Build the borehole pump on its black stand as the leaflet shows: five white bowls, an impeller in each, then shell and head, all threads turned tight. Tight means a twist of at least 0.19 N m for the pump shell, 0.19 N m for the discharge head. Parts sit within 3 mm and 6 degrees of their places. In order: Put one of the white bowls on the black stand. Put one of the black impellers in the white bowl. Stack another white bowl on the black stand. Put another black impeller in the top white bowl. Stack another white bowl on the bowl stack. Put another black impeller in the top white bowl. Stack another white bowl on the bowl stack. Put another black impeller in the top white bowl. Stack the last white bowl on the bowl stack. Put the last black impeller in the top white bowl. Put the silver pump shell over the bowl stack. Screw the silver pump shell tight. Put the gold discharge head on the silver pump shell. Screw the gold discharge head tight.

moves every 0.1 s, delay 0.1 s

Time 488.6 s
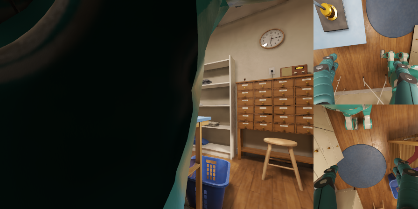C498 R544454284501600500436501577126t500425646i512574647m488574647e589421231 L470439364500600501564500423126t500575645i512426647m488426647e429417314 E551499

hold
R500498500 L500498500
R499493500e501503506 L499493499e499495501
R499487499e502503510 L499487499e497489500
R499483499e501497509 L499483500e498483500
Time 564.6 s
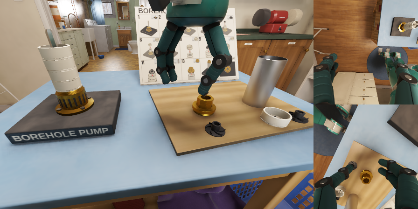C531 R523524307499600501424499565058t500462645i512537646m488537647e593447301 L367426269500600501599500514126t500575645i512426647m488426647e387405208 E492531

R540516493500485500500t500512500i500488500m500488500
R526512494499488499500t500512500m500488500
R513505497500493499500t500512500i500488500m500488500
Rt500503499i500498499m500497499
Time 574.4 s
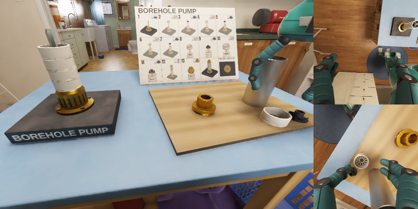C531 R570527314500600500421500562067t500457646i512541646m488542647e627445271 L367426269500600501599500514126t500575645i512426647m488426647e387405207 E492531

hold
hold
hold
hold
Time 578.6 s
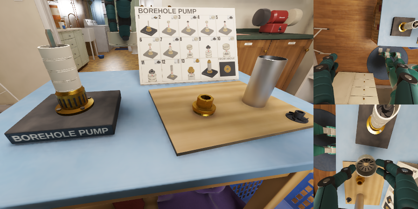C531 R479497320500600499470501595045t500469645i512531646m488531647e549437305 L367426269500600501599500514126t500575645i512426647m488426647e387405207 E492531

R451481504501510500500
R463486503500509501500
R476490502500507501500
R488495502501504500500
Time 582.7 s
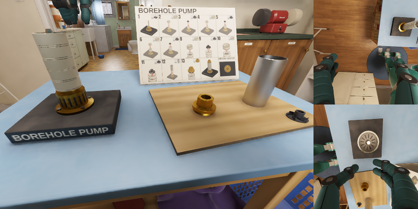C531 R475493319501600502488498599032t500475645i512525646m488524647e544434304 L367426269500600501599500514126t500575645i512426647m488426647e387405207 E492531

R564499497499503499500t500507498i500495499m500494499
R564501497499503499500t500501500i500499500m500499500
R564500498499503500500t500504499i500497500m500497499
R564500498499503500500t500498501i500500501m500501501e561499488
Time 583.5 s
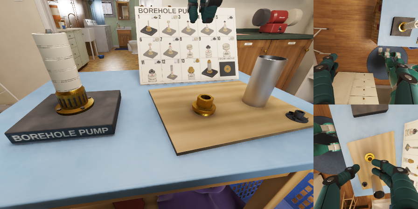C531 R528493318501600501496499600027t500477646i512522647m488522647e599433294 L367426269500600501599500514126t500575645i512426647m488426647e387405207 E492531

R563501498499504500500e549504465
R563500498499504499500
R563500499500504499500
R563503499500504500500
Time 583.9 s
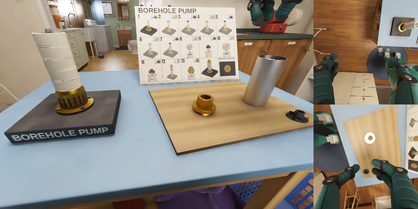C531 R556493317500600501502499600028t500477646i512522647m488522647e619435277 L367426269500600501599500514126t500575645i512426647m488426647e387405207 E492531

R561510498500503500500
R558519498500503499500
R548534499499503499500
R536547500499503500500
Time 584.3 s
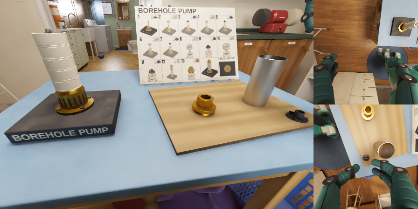C531 R581502316500600500507500600028t500477646i512522647m488522647e631438261 L367426269500600501599500514126t500575645i512426647m488426647e387405208 E492531

R522554500500503500500
R511555499501503500500
R503544499501502500500
R500530499500502500500
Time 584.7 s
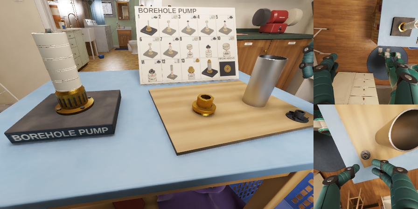C531 R588524316500600500511500599028t500477646i512522647m488522647e632442260 L367426269500600501599500514126t500575645i512426647m488426647e387405207 E492531

R500515500e498500505
R500504500
hold
hold
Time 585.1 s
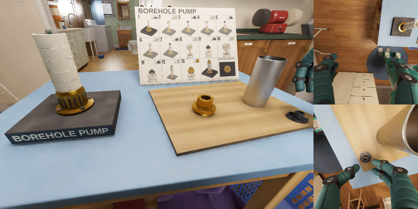C531 R588529316500600500512500599028t500477646i512522647m488522647e631443262 L367427269500600501599500514126t500575645i512426647m488426647e387405207 E492531

R499506499500503500500t500501500m500499500
R499513499500505500500t500504499i500497499m500496499
R499522498500505500500t500502500i500498500m500498500
R499527498500505500500t500504499i500497499m500497499
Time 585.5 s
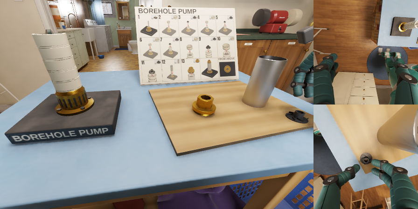C531 R587536315500600500519500598023t500479645i512520646m488519647e631444264 L367427269500600501599500514126t500575645i512426647m488426647e387405207 E492531

R499524499t500500501i500499500m500500501
R500516499t500503500i500497500m500496500
R500508499t500504500i500497500m500496500
R500502500t500505500i500496501m500494500
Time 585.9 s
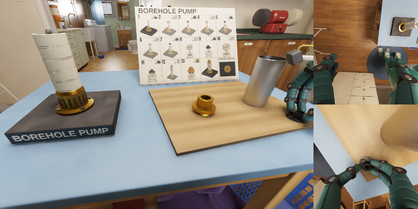C531 R587542315500600500520500598017t500483645i512517646m488516647e630447266 L367427269500600501599500514126t500575645i512426647m488426647e387405207 E492531

Rt500505500i500496501m500495500
Rt500504500i500496500m500495500
Rt500501500i500498500m500499500
Rt500504498i500497498m500497498
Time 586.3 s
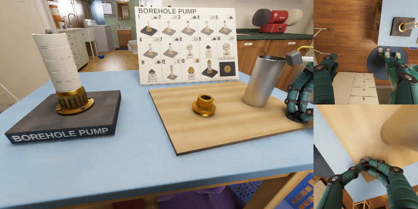C531 R587542315500600500520500598011t500485646i512515647m488513647e630447266 L367427269500600501599500514126t500575645i512426647m488426647e387405207 E492531

Rt500508496i500494497m500494497
Rt500511496i500492497m500492497
Rt500509496
hold
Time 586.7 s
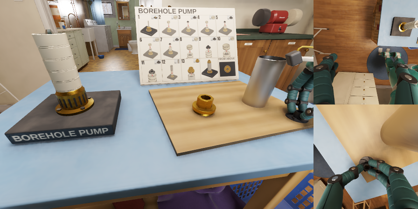C531 R587542315500600500520500598008t500487645i512514646m488511646e630447266 L367427269500600501599500514126t500575645i512426647m488426647e387405207 E492531

hold
R500490500i500492497
R500477500
R500461500
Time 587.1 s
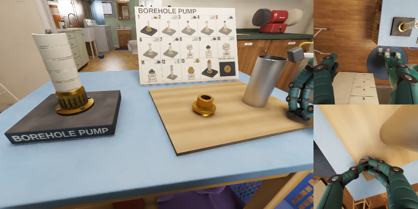C531 R587537315500600500520500598008t500487644i512514646m488511646e631445264 L367427269500600501599500514126t500575645i512426647m488426647e387405207 E492531

R498450501
R489446501
R478450501
R461465502e488493520
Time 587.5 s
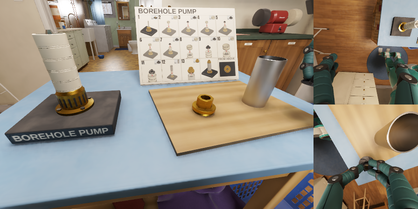C531 R582514315500600500520500598008t500487644i512514646m488511646e631440261 L367426269500600501599500514126t500575645i512426647m488426647e387405207 E492531

R447480503e480496535
R441488504500499500500e474497541
R440490503500497500500e469497542
R440490502500496500500e463496542
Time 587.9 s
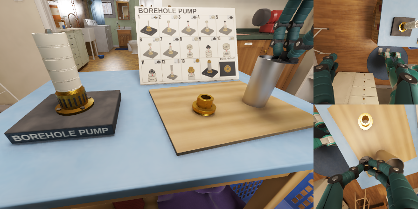C531 R557507316500600500518500598008t500487644i512514646m488511646e620438278 L367426269500600500599500514126t500575645i512426647m488426647e387405208 E492531

R440490503500496500500e460497540
R440490503500495501500e458497536
R440491503500494501500e455495532
R440490503500494500500e450495529
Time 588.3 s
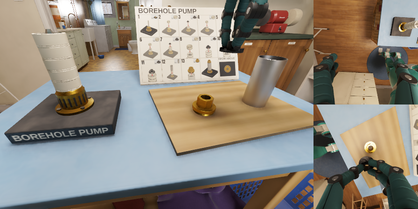C531 R527502318500600500509500600008t500487644i512514646m488511646e601437294 L367426269500600501599500514126t500575645i512426647m488426647e387405207 E492531

R440489503500495500500e448495525
R441491502500495501500e448497520
R440489503500494501500e446498516
R440490503500494501500e444499512
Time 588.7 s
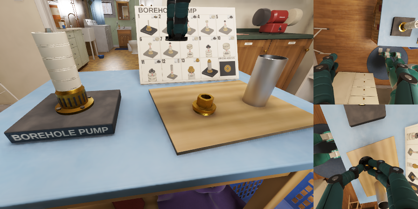C531 R504497319500600500502500600008t500487644i512514646m488511646e576435304 L367426269500600501599500514126t500575645i512426647m488426647e387405208 E492531

R441490503500494501500e443498507
R440490503501494500500e441498502
R441491503501495500500e440501498
R442491503501495501500e442501493
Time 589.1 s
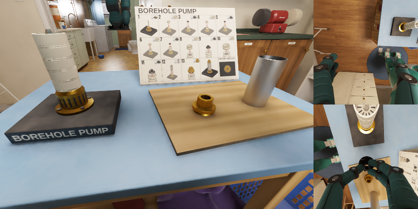C531 R477493320501600499493501600008t500487644i512514646m488511646e550435305 L367426269500600500599500514126t500575645i512426647m488426647e387405208 E492531

R446490503501495501500
R459494502500496500500
R473496501500497500500
R487498501501498501500
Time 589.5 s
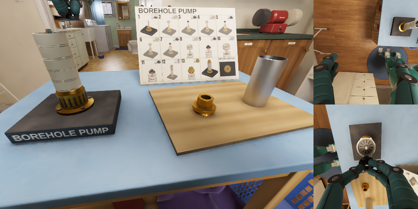C531 R459490321501600499487501599008t500487644i512514646m488511646e530436300 L367426269500600501599500514126t500575645i512426647m488426647e387405207 E492531

hold
hold
hold
hold
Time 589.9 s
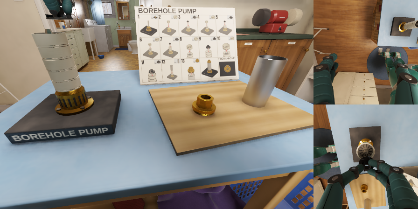C531 R458490321500600500486500599008t500487644i512514646m488511646e529436300 L367426269500600501599500514126t500575645i512426647m488426647e387405207 E492531

hold
R493502499500495501500
R486504497501491501500
R485505496501492501500
R488505497500495501500
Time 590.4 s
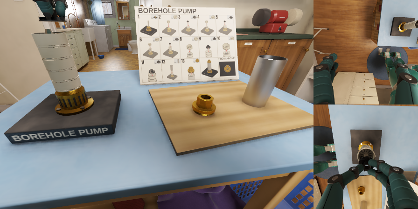C531 R453491320499600501477499597008t500487644i512514646m488511646e525437298 L367426269500600501599500514126t500575645i512426647m488426647e387405207 E492531

R494506499
R498506500500499500500
R500507500
R500508500
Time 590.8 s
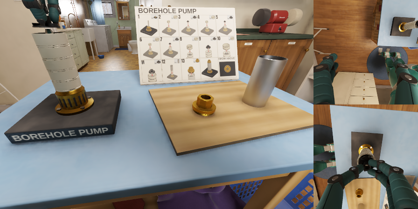C531 R451494320498600500474499597008t500487644i512514646m488511646e524439298 L367426269500600501599500514126t500575645i512426647m488426647e387405207 E492531

R500507500
R500504500
R500502500
R500502500
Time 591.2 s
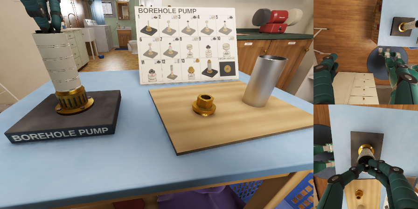C531 R451496320499600500475499597008t500487644i512514646m488511646e524440299 L367426269500600501599500514126t500575645i512426647m488426647e387405207 E492531

hold
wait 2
Rt500504499i500496499m500497499
Rt500500501i500499500m500499500
Rt500498500i500502500m500502500
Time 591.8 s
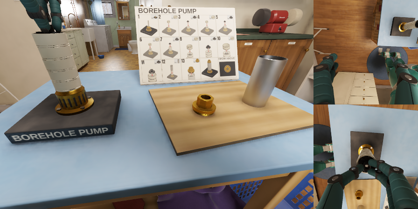C531 R451497320498600500475499597009t500487645i512514646m488511646e524441299 L367426269500600501599500514126t500575645i512426647m488426647e387405207 E492531

Rt500498500i500503500m500503500
Rt500497499i500504500m500504500
hold
Ri500501500m500504500
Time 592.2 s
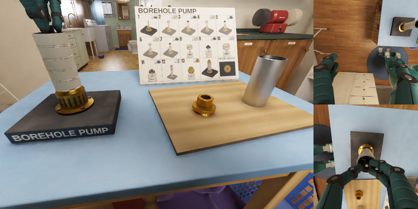C531 R451497320498600500475499597016t500483645i512518647m488515646e524441299 L367426269500600501599500514126t500575645i512426647m488426647e387405207 E492531

Rt500498500
R504497500t500498501
R510492501m500502500
R523491503t500491500i500508500m500509500e524490508
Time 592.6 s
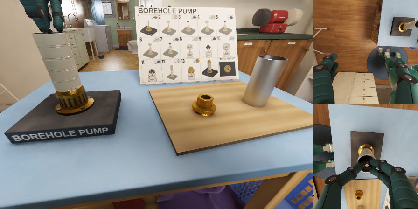C531 R453496320499600501475499597019t500482645i512518647m488517646e526440299 L367426269500600501599500514126t500575645i512426647m488426647e387405207 E492531

R540495505t500483500i500517500m500517500e541489513
R551499507t500476500i500524500m500524500e554493514
R556502507t500478500i500522500m500522500e557498512
R557505507e556500508
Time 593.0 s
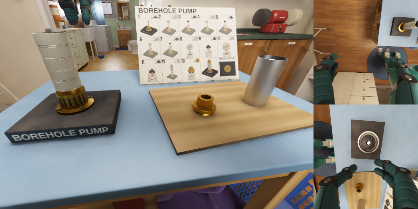C531 R474494323498600501475499597062t500460646i512539647m488538647e548436305 L367426269500600501599500514126t500575645i512426647m488426647e387405207 E492531

R558506507e557500503
R558506507e554501499
R558506508e553502495
R557507508e550504492
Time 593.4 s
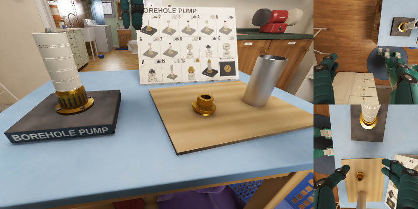C531 R497496325498600501475499597075t500453645i512546647m488545646e573437305 L367426269500600501599500514126t500575645i512426647m488426647e387405207 E492531

R557507507e549503488
R557506507500500499500
R558507507
R557506508
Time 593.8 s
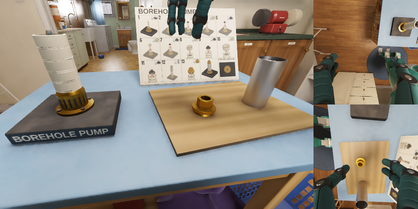C531 R526500329498600501475499597076t500453645i512546647m488546646e595439298 L367427269500600501599500514126t500575645i512426647m488426647e387405207 E492531

R557506508
R558506508500499499500e535502477
R558506508e532499474
R556506507500500499500
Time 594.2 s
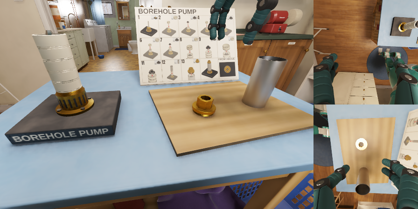C531 R548503332499600501474499597076t500453645i512546647m488546646e611440287 L367427269500600501599500514126t500575645i512426647m488426647e387405207 E492531

R554505507
R545504506500500499500
R532504504
R519502502
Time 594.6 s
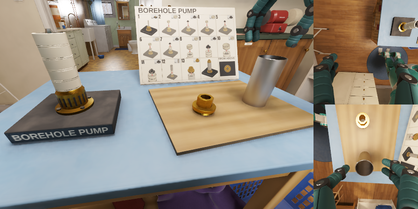C531 R569504335499600500474500597076t500453645i512546647m488546646e620441279 L367426269500600501599500514126t500575645i512426647m488426647e387405208 E492531

hold
R501500501
hold
hold
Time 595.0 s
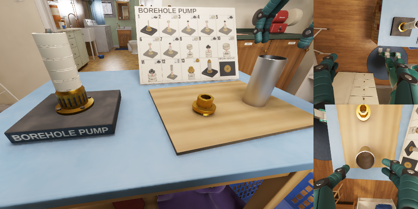C531 R573505335500600500474500597076t500453645i512546647m488546646e621441278 L367426269500600501599500514126t500575645i512426647m488426647e387405208 E492531

R499506499t500503500i500499500m500498500
R499513498t500510500i500493500m500493500
R499522498t500503500i500498500m500498500
R499528498t500511499i500491499m500491499
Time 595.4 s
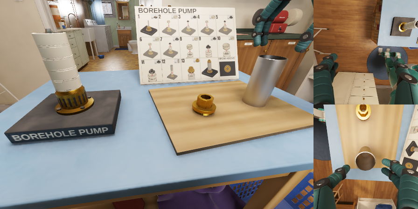C531 R573509335500600500474500597068t500458645i512543647m488542646e621443278 L367426269500600501599500514126t500575645i512426647m488426647e387405208 E492531

R499524499t500498500i500499500m500500501
R499516499t500503500i500496500m500496500
R500508499t500504500i500495500m500495500
Rt500505500i500495500m500495500
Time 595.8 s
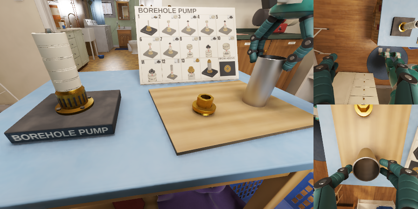C531 R572518334500600500474500597062t500461645i512539647m488539647e621445279 L367426269500600501599500514126t500575645i512426647m488426647e387405207 E492531

Rt500505500i500495500m500495500
Ri500498500m500498500
Rt500511498i500491499m500491499
Rt500519495i500485497m500485497
Rt500522494i500483496m500483496
Rt500523494i500481496m500482496
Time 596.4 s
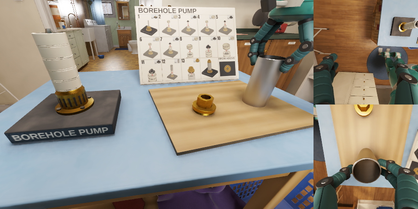C531 R572518334500600500474500597052t500466645i512535646m488535646e621445279 L367426269500600501599500514126t500575645i512426647m488426647e387405207 E492531

Rt500522494
Rt500521495i500483497m500483497
hold
Rt500520495i500484497m500484497
R500498500t500519495
R497491500m500485497e496493501
R491481500i500485497e496491502
R476472498e491493508
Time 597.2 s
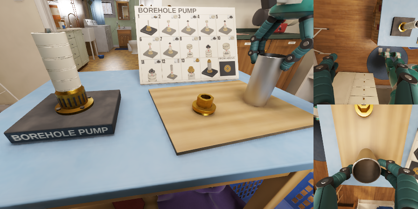C531 R571514334500600500474500597052t500466645i512535646m488535646e620443279 L367426269500600501599500514126t500575645i512426647m488426647e387405207 E492531

R461467495e484490514
R451468495500501500500
R447471495500502500500
R446474494499502500500
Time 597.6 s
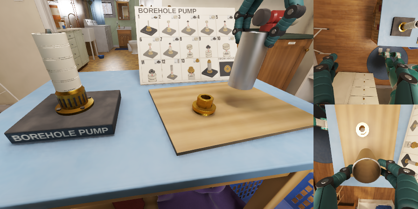C531 R551501332500600500475500597052t500466645i512535646m488535646e611439288 L367426269500600501599500514126t500575645i512426647m488426647e387405207 E492531

R446475494
R446475493500502500500e464487519
R446475493e460485518
R445475494500502500500e458487516
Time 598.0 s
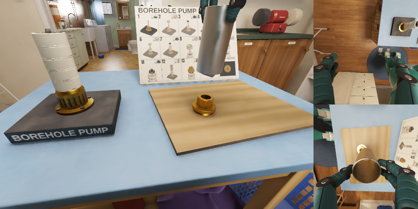C531 R527491329501600500478500597052t500466645i512535646m488535646e594434297 L367426269500600501599500514126t500575645i512426647m488426647e387405207 E492531

R446476494500502501500e456488514
R446476494500502501500e453488511
R446474494500502500500e449485507
R446477493500502500500e449488504
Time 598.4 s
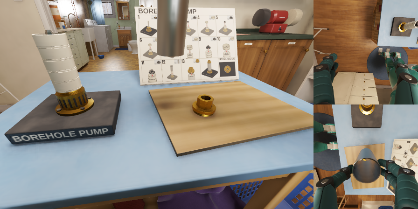C531 R503480326500600499481501598052t500466645i512535646m488535646e572429302 L367426269500600500599500514126t500575645i512426647m488426647e387405207 E492531

R445475494501502501500e448488500
R446475494500502500500e446488495
R446477494500502500500
R447480494501502500500
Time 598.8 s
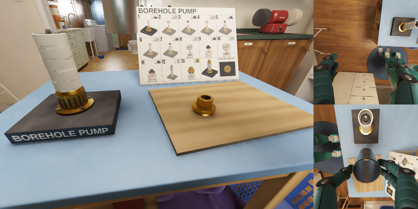C531 R475469323501600499485501599052t500466645i512535646m488535646e548424301 L367426269500600500599500514126t500575645i512426647m488426647e387405207 E492531

R450483494501502501500
R464493495
R479502498500501500500
R491503500
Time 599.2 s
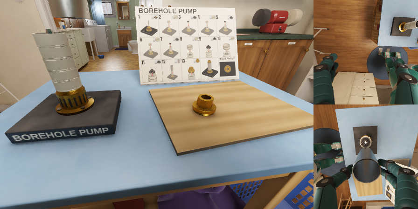C531 R462467321500600499486501599052t500466645i512535646m488535646e530425296 L367426269500600501599500514126t500575645i512426647m488426647e387405207 E492531

hold
R500499500
hold
hold
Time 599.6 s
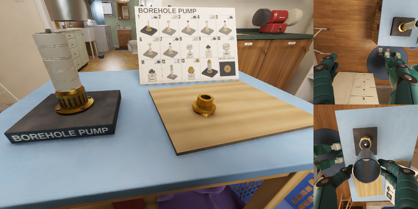C531 R461467321500600500487500599052t500466645i512535646m488535646e529425295 L367426269500600501599500514126t500575645i512426647m488426647e387405207 E492531

hold
hold
hold
hold
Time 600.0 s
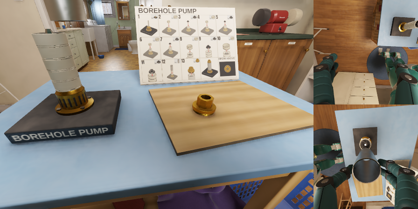C531 R461467321500600500487500599052t500466645i512535646m488535646e529425295 L367426269500600501599500514126t500575645i512426647m488426647e387405207 E492531

R497498499
R493499499
R489500497501500500500
R486501497
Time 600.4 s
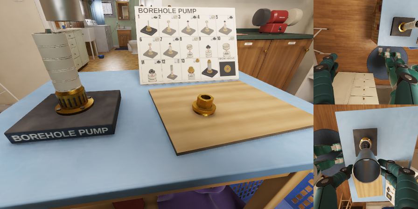C531 R458467321500600500487500599052t500466645i512535646m488535646e526426294 L367426269500600501599500514126t500575645i512426647m488426647e387405207 E492531

R484502497
R485503497
R488502497
R492501498501498501500
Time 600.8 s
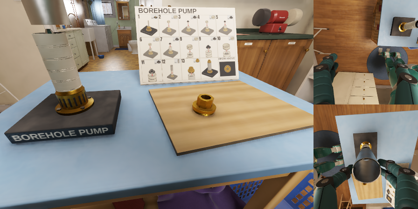C531 R451469320500600500486500599052t500466645i512535646m488535646e519427291 L367426269500600501599500514126t500575645i512426647m488426647e387405207 E492531

R497502499501488501500e499499500
R500504500500477500500
R501504500500468500500
R501505500500462500500
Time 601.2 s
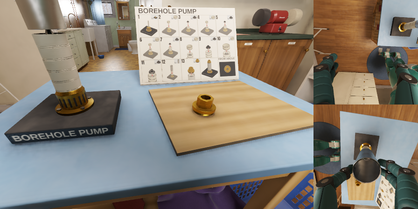C531 R451471319500600500449499586052t500466645i512535646m488535646e519429291 L367426269500600501599500514126t500575645i512426647m488426647e387405207 E492531

R501504500500461500500e503502502
R500505500500461500500
R500506499500460500500
R501508499500460500500
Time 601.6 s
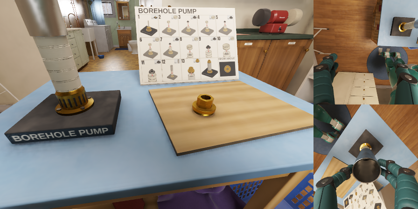C531 R451474320500600500413500549052t500466645i512535646m488535646e519431293 L367426269500600501599500514126t500575645i512426647m488426647e387405207 E492531

R501509500500460501500
R500511501500460501500e502505504
R500511501500460500500
R501512500501461500500
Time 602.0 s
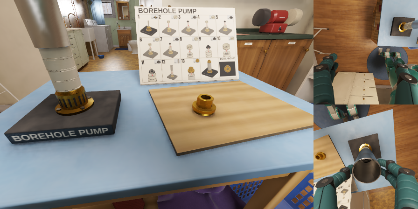C531 R451479320499600499401499489052t500466645i512535646m488535646e521434295 L367426269500600501599500514126t500575645i512426647m488426647e387405207 E492531

R500514500500461500500
R500510501500461500500
R500507500500467500500
R500505499501475500500
